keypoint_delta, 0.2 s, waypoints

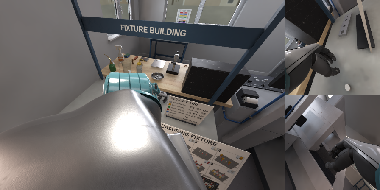R 522 286 -270, 56 83 9, 81 -56 14, 26, tips 15 26 125, 24 67 125, 6 67 126. L 180 691 592, 0 100 0, -95 0 -33, 27, tips 15 -26 124, 23 -68 126, 6 -68 125. Base. Head 80 46. Camera 734, 0 71 70, 100 0 0

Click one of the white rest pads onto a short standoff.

R501499500495504499502499501t500500500i500500500m500500500 L485477497504500502496500498t500500500i500500500m500500500 B500500500 E499500
